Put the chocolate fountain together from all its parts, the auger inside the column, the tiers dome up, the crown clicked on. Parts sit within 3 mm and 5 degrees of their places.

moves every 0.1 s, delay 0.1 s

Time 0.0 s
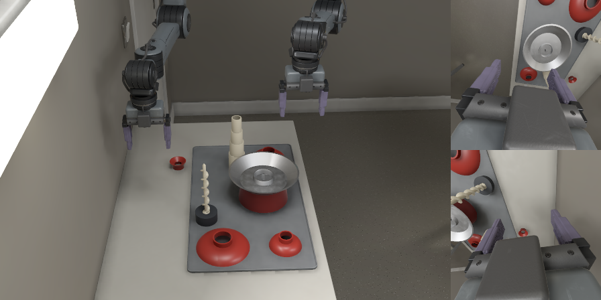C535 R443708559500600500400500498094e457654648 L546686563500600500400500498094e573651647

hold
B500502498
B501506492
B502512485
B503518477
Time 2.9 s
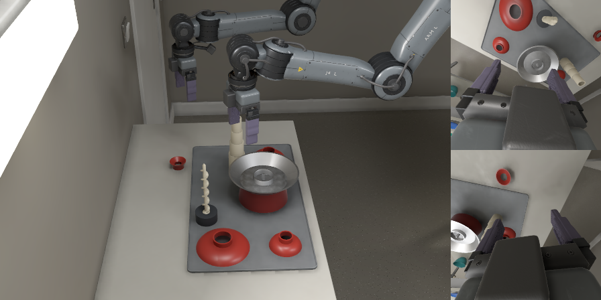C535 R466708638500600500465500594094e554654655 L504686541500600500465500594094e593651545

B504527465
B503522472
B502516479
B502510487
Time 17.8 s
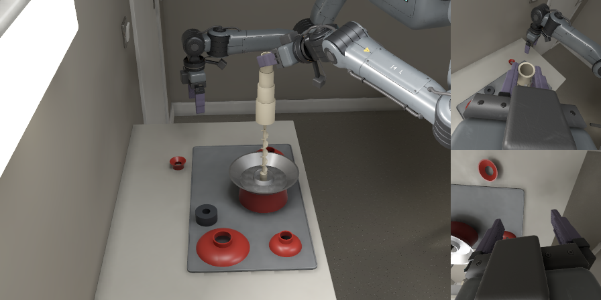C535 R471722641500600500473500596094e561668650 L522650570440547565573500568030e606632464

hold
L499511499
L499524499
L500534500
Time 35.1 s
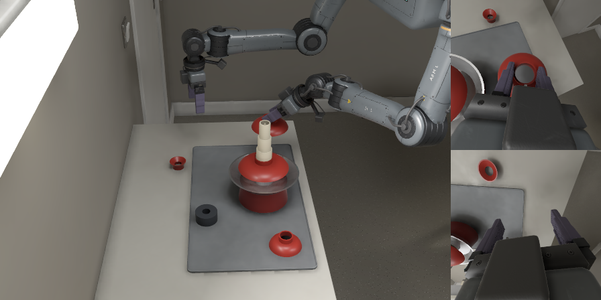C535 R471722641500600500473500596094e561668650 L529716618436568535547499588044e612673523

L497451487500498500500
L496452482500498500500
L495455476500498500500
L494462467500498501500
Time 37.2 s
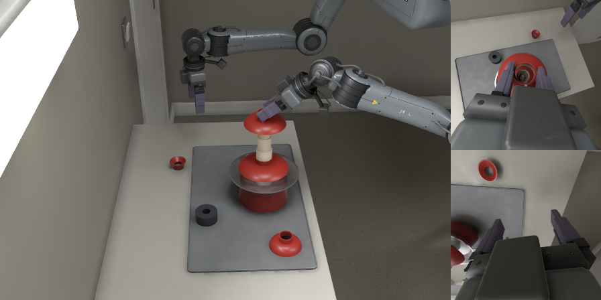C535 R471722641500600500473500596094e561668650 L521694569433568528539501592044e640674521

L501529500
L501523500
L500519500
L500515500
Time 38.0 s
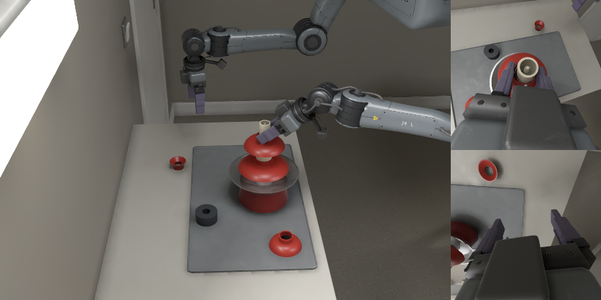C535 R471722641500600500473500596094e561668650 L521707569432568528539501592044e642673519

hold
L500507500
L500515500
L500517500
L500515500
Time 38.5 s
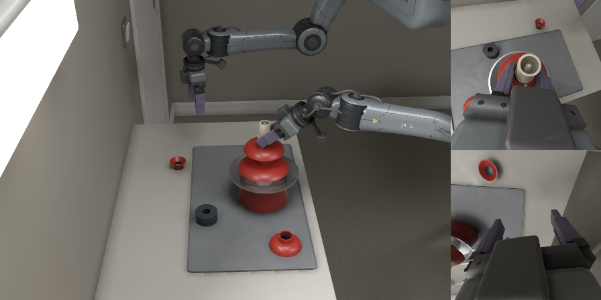C535 R471722641500600500473500596094e561668650 L521713569432568528539501592044e642673519

L500509500
hold
hold
L500501500500500500524
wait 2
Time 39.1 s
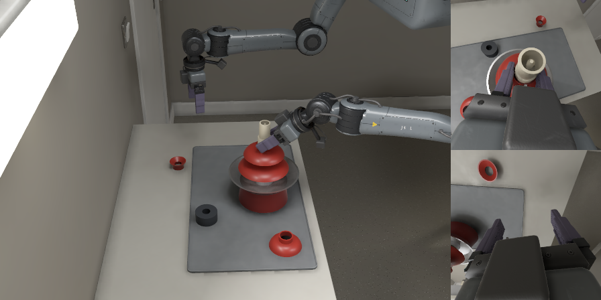C535 R471722641500600500473500596094e561668650 L521714569432568528539501592044e642673519

hold
hold
hold
L502499499
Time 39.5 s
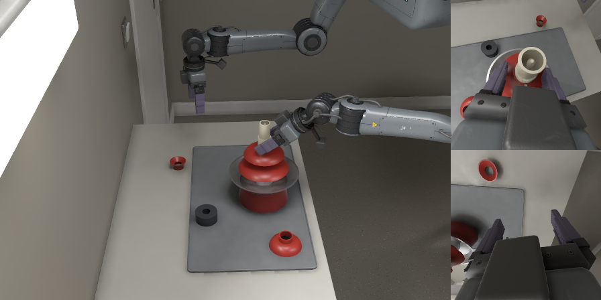C535 R471722641500600500473500596094e561668650 L521714569432568528539501592068e642673519

L512497495
L525496490500499500500
L535499487500494499500
L541502486500488500500
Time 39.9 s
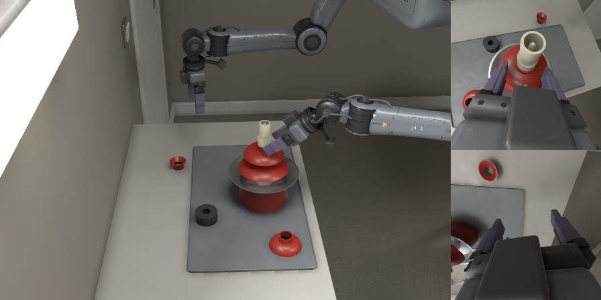C535 R471722641500600500473500596094e561668650 L533713565431568524533501594068e652670516

L545504485500485500500
L545506479500483500500
L541509472500482500500
L536512466500482500500
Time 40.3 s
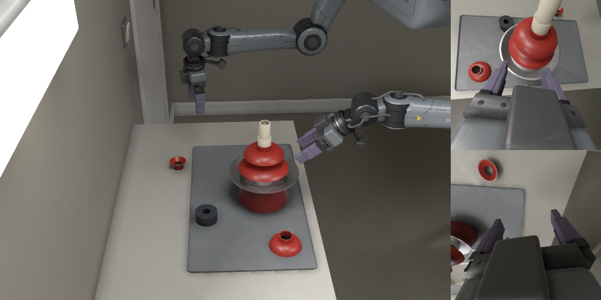C535 R471722641500600500473500596094e561668650 L552717555427568506508500600068e671663518

L523517459500482500500
L509522455500482500500
L494525457500482500500
L483528461500482500500
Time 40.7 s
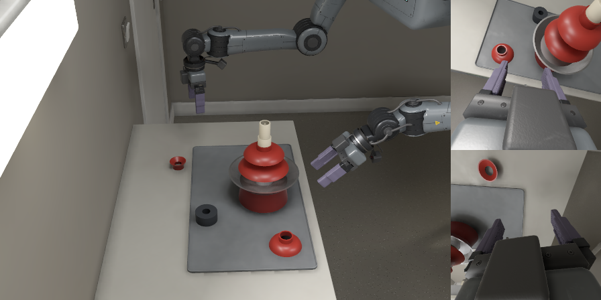C535 R471722641500600500473500596094e561668650 L556725538428568488484500599068e676660520

L475529466500482500500
L471530470500482500500
L468531474500483500500
L468530479500483500500
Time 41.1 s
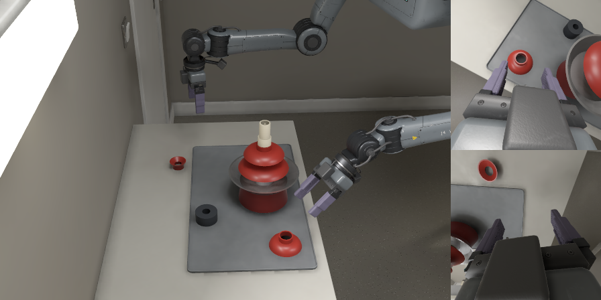C535 R471722641500600500473500596094e561668650 L543739524433568470458499591068e661669530

L472526483500485500500
L479521489500489499500
L489511494500494499500
L497503499500498500500
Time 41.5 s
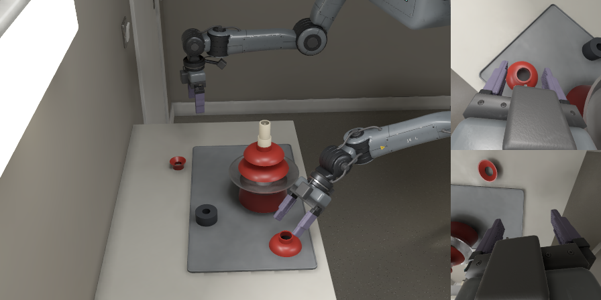C535 R471722641500600500473500596094e561668650 L533748518440568459443499582068e646674537

hold
hold
L500508500
L500516500
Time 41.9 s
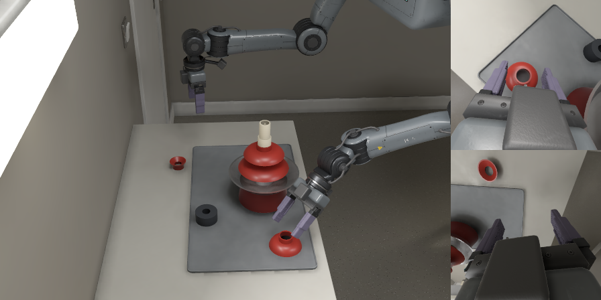C535 R471722641500600500473500596094e561668650 L534749518440568458443499582068e646674538

L500517500
L500514500
L500508500
L501503500
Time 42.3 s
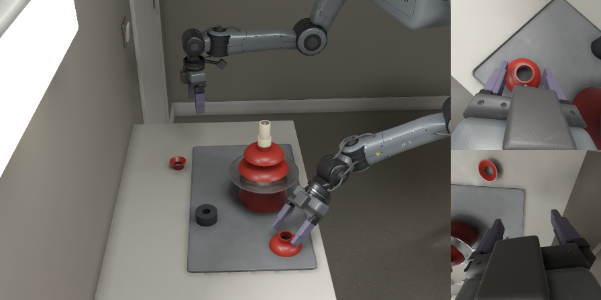C535 R471722641500600500473500596094e561668650 L534755518440568458443500582068e643674538

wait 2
L500500499500500500460
L500500500500500500460
L500500500500500500460
hold
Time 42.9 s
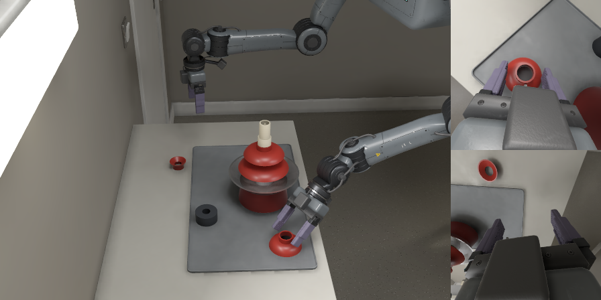C535 R471722641500600500473500596094e561668650 L534755518440568458443499582068e643674538

hold
L500500500500500500460
L500500500500500500460
L500500500500500500490
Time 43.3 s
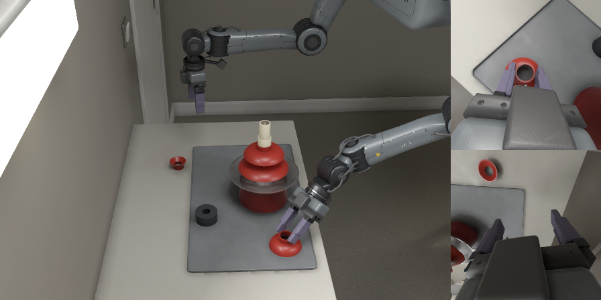C535 R471722641500600500473500596094e561668650 L534755518440568458443499582037e643674538

L500497500500500500490
L500483501500503500490e509499491
L499467501500506500500
L499455502500509500500
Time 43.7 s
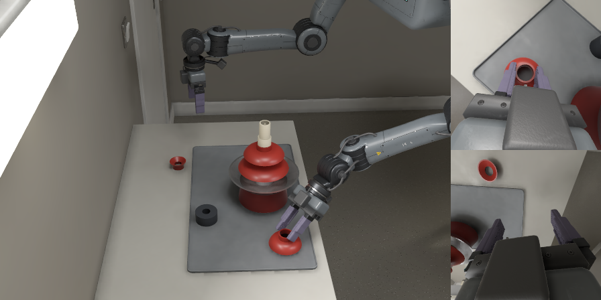C535 R471722641500600500473500596094e561668650 L534748519438568461446499584037e647674535

L498449505500511500500
L497448508500513500500
L496448510500513500500
L496448512500513500500
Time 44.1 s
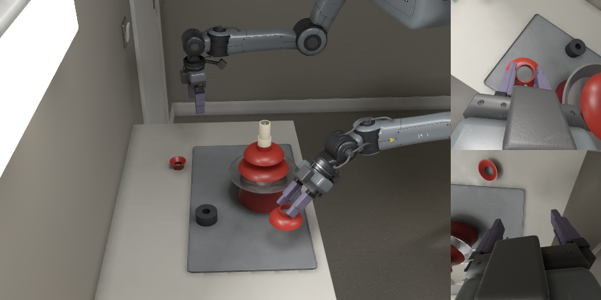C535 R471722641500600500473500596094e561668650 L533728521433569472461500592037e656671527

L496449515500513500500
L495450519500512501500e501498485
L493452524500512501500
L492455529500513500500
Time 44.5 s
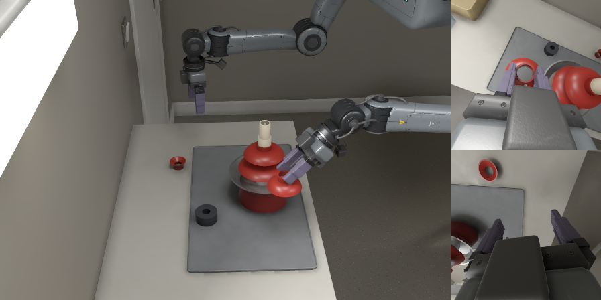C535 R471722641500600500473500596094e561668650 L531705529428568485479500598037e657670521

L491459534500513500500
L490466540500513500500
L489473545500512500500
L488482550500512500500
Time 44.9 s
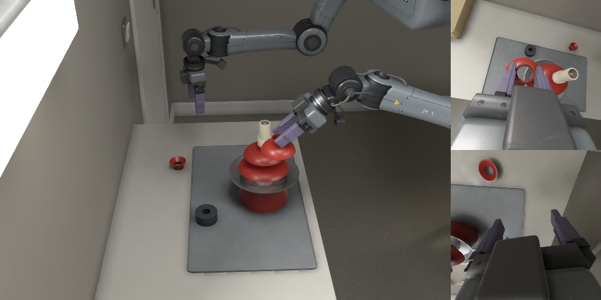C535 R471722641500600500473500596094e561668650 L527688545427568499499500600037e647673521

L487491551500513500500
L489499546500511500500
L493503536500508500500
L496503520501505500500
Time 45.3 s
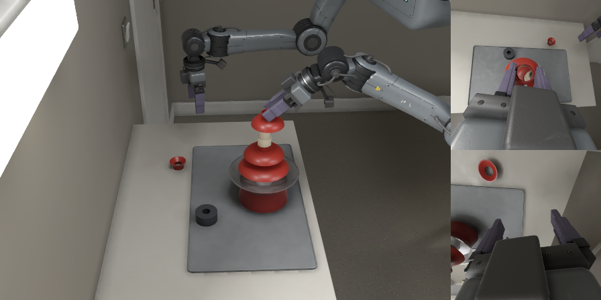C535 R471722641500600500473500596094e561668650 L521685567428568512517500599037e637675526

L499501507
hold
hold
L500509499
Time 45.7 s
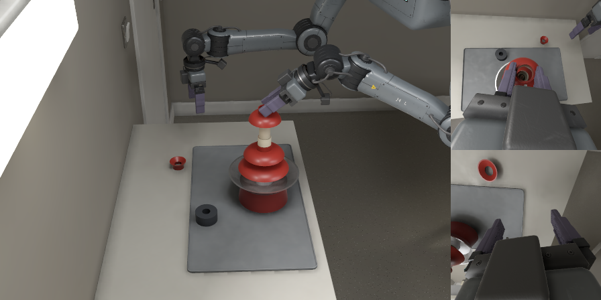C535 R471722641500600500473500596094e561668650 L521685569428568514519499598037e638675528

L501518499
L501518500
L500514499
L500512500
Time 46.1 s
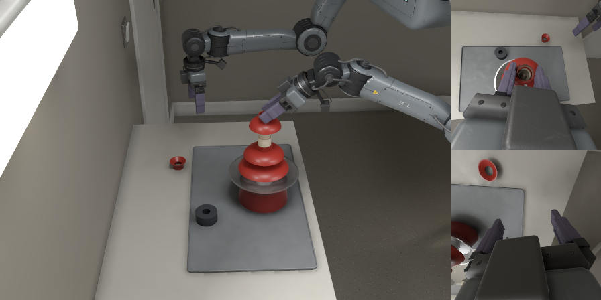C535 R471722641500600500473500596094e561668650 L521692569428568514519499598037e642675530

L500511500
L500507500
hold
hold
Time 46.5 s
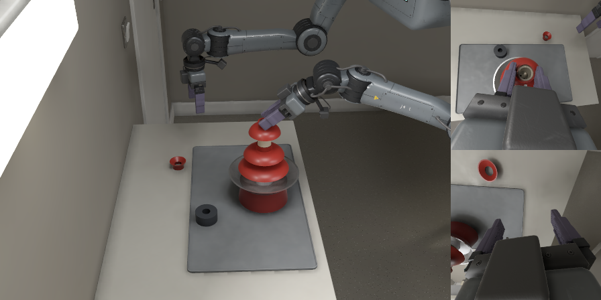C535 R471722641500600500473500596094e561668650 L521696569428568514519499598037e643675530

L500508500499500500500
L500517500
L501520500
L500518500
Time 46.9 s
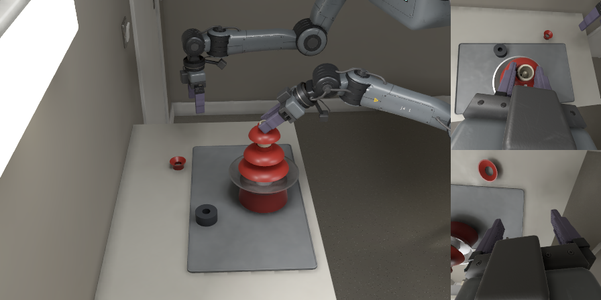C535 R471722641500600500473500596094e561668650 L521701569428568514519500598037e644674530

L500510499
L500503499
hold
L500501500500500500500
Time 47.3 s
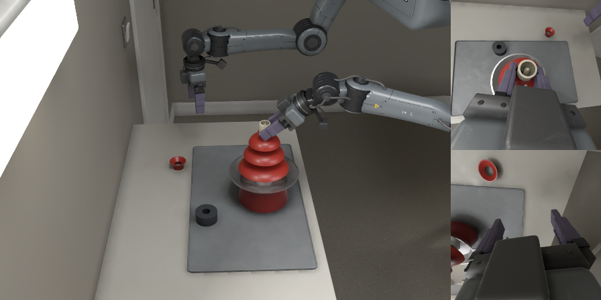C535 R471722641500600500473500596094e561668650 L521704569428568514519500598037e645674530

hold
hold
R493510489498500506484 L500501499500500500529
R486521478497500512500
R485527472496500515500e510503491
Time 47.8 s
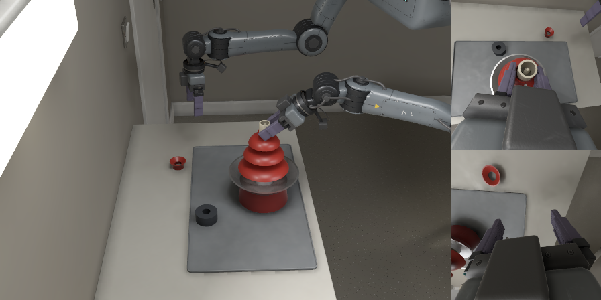C535 R468727636491600498473500596094e563669649 L521704569428568514519499598039e645674530

R483528471496499516500e510503489
R482529469496499517500
R482529470495500518500
R483530471495500518500 L500499501
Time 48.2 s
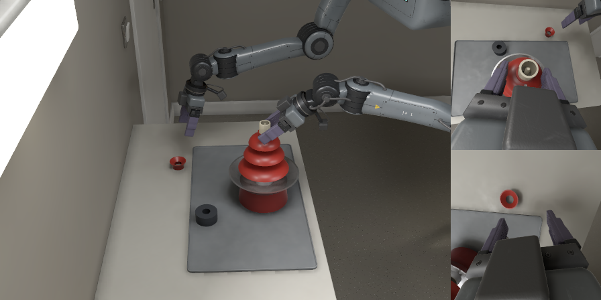C535 R459741622464593490473500596078e566669644 L521704569428568514519500598066e645674530

R484531473495499517500 L502499500
R486529477496499516500 L513497497
R489525482496500513500 L526496493500499500500
R496515489497500507500 L534501484499496499500
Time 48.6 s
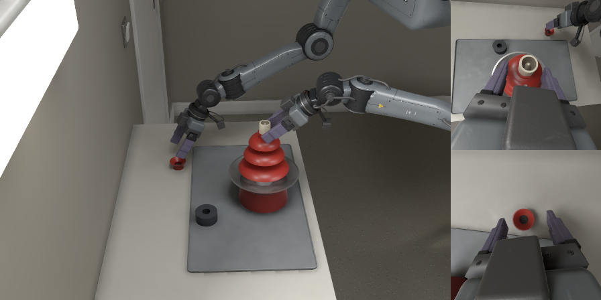C535 R454752613447583485472500596078e563668641 L527703567428568514518500598066e651673528

R499504497499500503500 L536506475499493497500
L536510468500491497500
L536513464500489497500
L535515462500489496500
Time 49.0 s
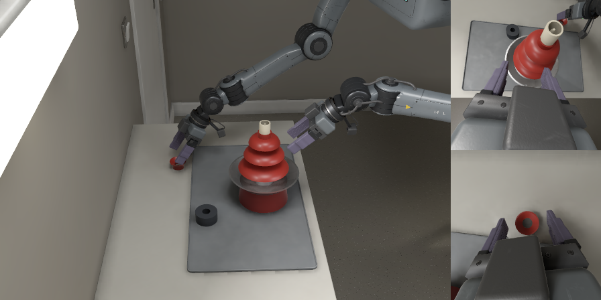C535 R454753612445582484472500596078e563668641 L544707554430571504505500600066e666666522

R499500500 L533516461500489496500
L532517459500489496500
L532517460500489496500
L532517460500489496500
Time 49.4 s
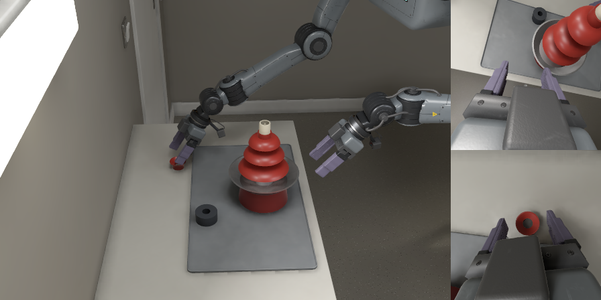C535 R454753612445582484472500596078e563668641 L558715536435575493488499599066e678658515

L531517461500490496500
L527515466500491497500
L522511474500492498500
L512506486
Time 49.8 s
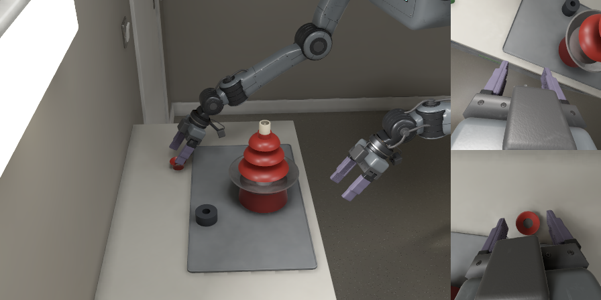C535 R454753612445582484472500596078e563668641 L571721521440578484474500596066e686649510

L503502495500499499500
hold
hold
R501509501
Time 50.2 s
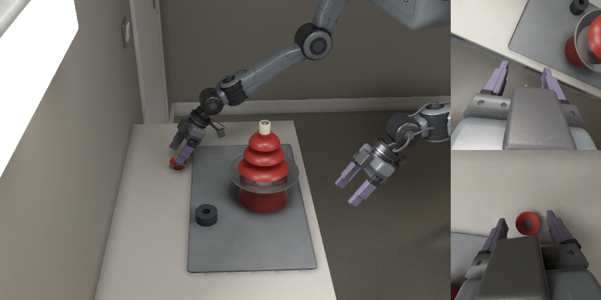C535 R454753612445582484472500596078e563668641 L571721520441579484474500596066e686649509

R500517502
R500519502
R500516501
R501510501
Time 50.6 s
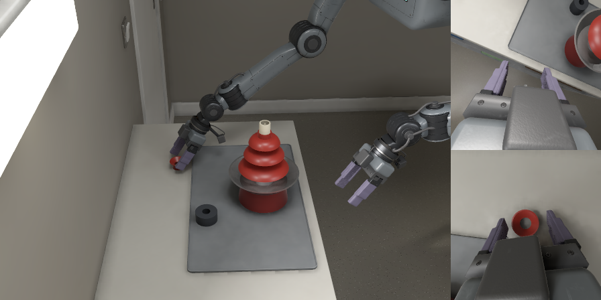C535 R454761613445582484472500596078e557665640 L571721521441579484474500596066e686649509

hold
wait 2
R500500499500500500460
R500500499500500500460
R500500500500500500460
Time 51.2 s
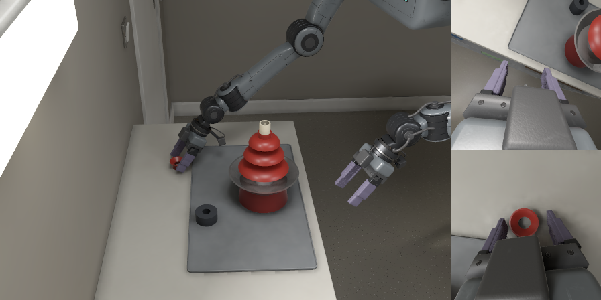C535 R454761613445582484472500596078e556664640 L571721521441579484474500596066e686649509

hold
hold
R500500500500500500460
R500500500500500500460
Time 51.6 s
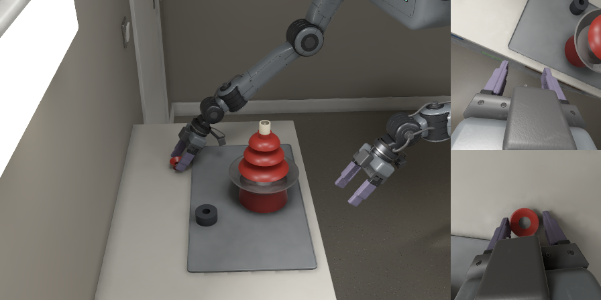C535 R454761613445582484472500596052e556664640 L571721521441579484474500596066e686649509

R500500500500500500490
R500497500500500500490
R501485498500499500490
R504470496500497500500
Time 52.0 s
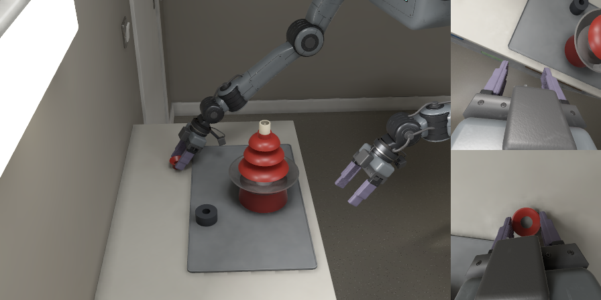C535 R454758613445582484472500596052e559666641 L571721521441579484474500596066e686649509

R510460494500495500500
R513455492500495500500
R515453489500494500500
R517454486500494500500 L500500500
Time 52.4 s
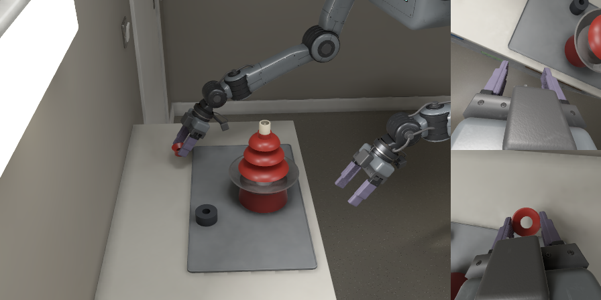C535 R460739609447582479464500593052e574672643 L571721521441579484474500596066e686649509

R521456485500494500500
R523458484500494500500
R525460483500494500500
R526461481500494500500
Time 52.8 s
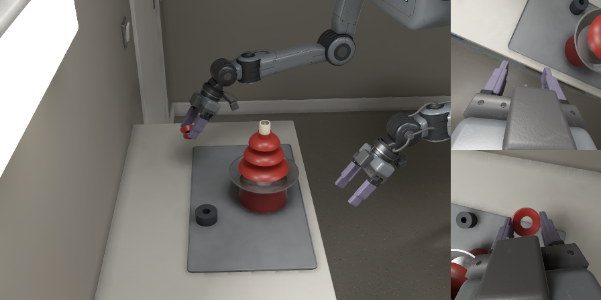C535 R470720603448582475456500590052e585674643 L571721521441579484474500596066e686649509

R528463479500494500500
R530465479500494500500
R532468478500494500500
R534470476500494500500
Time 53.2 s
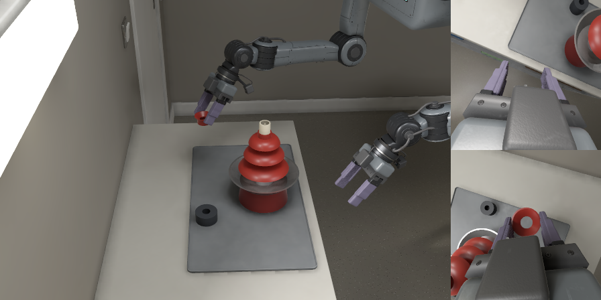C535 R484704593451582470448500585052e593675644 L571721521441579484474500596066e686649509

R535473475500494500500
R537477475500494499500
R538480474500494500500
R539483472500494500500
